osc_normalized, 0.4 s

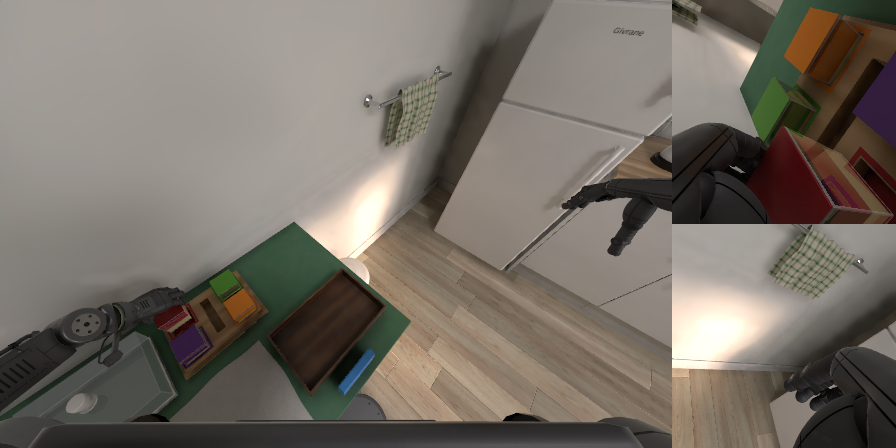R 374 -426 439, 0 0 -100, 100 0 0, 81, tips 13 -10 103, 18 89 104, 3 90 105, -11 90 102, -24 88 86. L 361 466 91, 23 23 -95, -70 71 0, 59, tips 12 -3 105, 18 -74 105, 3 -75 105, -11 -75 102, -23 -71 92. Base. Head 0 49. Camera 129 1 721, 66 0 -75, 0 -100 0

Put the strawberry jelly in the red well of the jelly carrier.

[0.002, 0.000, -0.001, 0.000, 0.000, 0.000, -1.00, 0.000, 0.000, 0.000, 0.000, 0.000, 0.000, 0.000, 0.000, 0.000, 0.000, 0.000, 0.000, 0.000, 0.000, 0.000, 0.000, 0.004, -0.023, 0.000, 0.000, 0.000, -0.08, 0.000, 0.000, 0.000, 0.000, 0.000, 0.000, 0.000, 0.000, 0.000, 0.000, 0.000, 0.000, 0.000, 0.000, 0.000, 0.000, 0.000, 0.000, 0.000, 0.000]
